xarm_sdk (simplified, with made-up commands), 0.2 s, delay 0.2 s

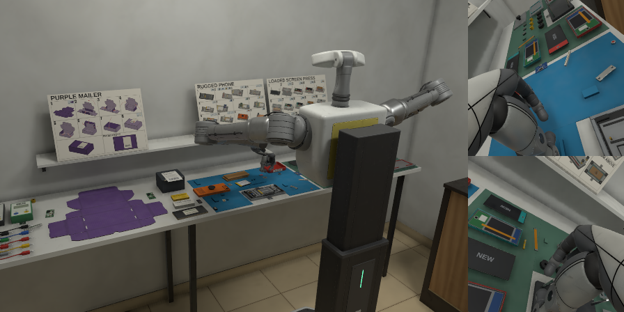R 457 -459 154, 0 0 -100, 97 -24 0, 10, tips 17 32 122, 18 69 124, 7 47 80, -10 44 71. L 580 -27 69, -1 0 -100, -22 97 0, 7, tips 17 -34 122, 18 -68 124, 7 -47 80, -11 -43 71. Base. Camera -1085 1025 896, 83 -43 -35, -45 -89 2
right.set_servo_cartesian([456.9, -458.9, 154.5, -179.9, 0.1, 76.0])
right.set_gripper_position(83)
right.move_thumb(16.6, 31.8, 122.1)
right.move_index(18.3, 69.4, 123.8)
right.move_middle(6.7, 46.7, 80.4)
right.move_ring(-10.4, 43.7, 71.4)
left.set_servo_cartesian([580.3, -27.1, 69.2, 179.8, -0.6, -167.2])
left.set_gripper_position(61)
left.move_thumb(16.9, -33.7, 122.4)
left.move_index(18.1, -67.8, 123.8)
left.move_middle(6.7, -47.0, 80.1)
left.move_ring(-11.1, -43.2, 71.3)
base.move(0.0, 0.0, 0.0)

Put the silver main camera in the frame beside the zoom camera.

right.set_servo_cartesian([456.9, -458.9, 154.4, -179.9, 0.0, 76.0])
right.set_gripper_position(82)
right.move_thumb(16.5, 32.0, 122.1)
right.move_index(18.3, 69.5, 123.9)
right.move_middle(6.2, 47.0, 80.5)
right.move_ring(-11.1, 43.2, 71.9)
left.set_servo_cartesian([637.3, -120.5, 62.3, 179.9, -0.2, -163.1])
left.set_gripper_position(58)
left.move_thumb(17.2, -33.8, 122.4)
left.move_index(17.7, -67.9, 123.7)
left.move_middle(6.2, -47.2, 79.4)
left.move_ring(-11.1, -43.2, 70.5)
